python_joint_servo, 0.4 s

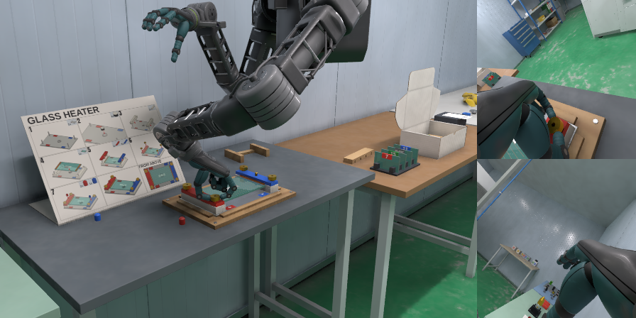R joints 10 6 -27 141 28 -65 -6, 420 41 449, 46 54 -70, 44 54 71, 96, tips 15 -12 123, 21 106 124, 4 106 125, -13 107 122. L joints 50 36 -88 95 85 -93 -125, 318 157 48, 0 1 -100, 100 -10 0, 14, tips 17 -27 107, 17 -66 107, 7 -45 63, -11 -43 56. Torso joints 525. Base. Camera 528 1296 546, -22 -92 -31, -97 23 0
right.servo_j([0.181, 0.106, -0.475, 2.466, 0.485, -1.126, -0.101])
right.gripper.move(0.096)
right.move_thumb(0.015, -0.012, 0.123)
right.move_index(0.021, 0.106, 0.124)
right.move_middle(0.004, 0.106, 0.125)
right.move_ring(-0.013, 0.107, 0.122)
left.servo_j([0.872, 0.630, -1.543, 1.659, 1.491, -1.630, -2.185])
left.gripper.move(0.014)
left.move_thumb(0.017, -0.027, 0.107)
left.move_index(0.017, -0.066, 0.107)
left.move_middle(0.007, -0.045, 0.063)
left.move_ring(-0.011, -0.043, 0.056)
torso.move(0.525)
base.move(0.000, 0.000, 0.000)

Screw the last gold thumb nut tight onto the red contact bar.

right.servo_j([0.181, 0.105, -0.476, 2.467, 0.483, -1.126, -0.100])
left.servo_j([0.669, 0.873, -1.323, 1.785, 1.589, -1.178, -1.573])
left.move_thumb(0.018, -0.027, 0.107)
left.move_middle(0.007, -0.044, 0.068)
left.move_ring(-0.011, -0.041, 0.060)
